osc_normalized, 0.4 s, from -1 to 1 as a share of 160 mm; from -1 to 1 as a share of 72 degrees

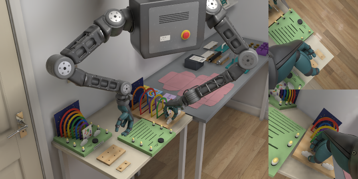R 81 -78 68, 12 8 -99, 85 51 15, 25, tips 15 26 125, 24 67 126, 6 66 126, -10 40 66. L -102 284 188, -41 63 -66, -13 68 72, 40, tips 15 -19 124, 24 -74 125, 6 -74 125, -10 -40 66. Base. Camera -1454 685 1244, 82 -29 -50, -35 -94 -3

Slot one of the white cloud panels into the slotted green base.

[0.003, 0.002, -0.059, 0.000, 0.000, 0.007, 0.70, 0.002, 0.023, -0.005, 0.000, -0.012, -0.006, 0.000, -0.029, -0.006, 0.000, -0.002, 0.011, 0.000, 0.000, 0.000, 0.000, 0.000, 0.000, 0.17, 0.000, 0.000, 0.000, 0.000, 0.000, 0.000, 0.000, 0.000, 0.000, 0.000, 0.000, 0.000, 0.000, 0.000, 0.000]
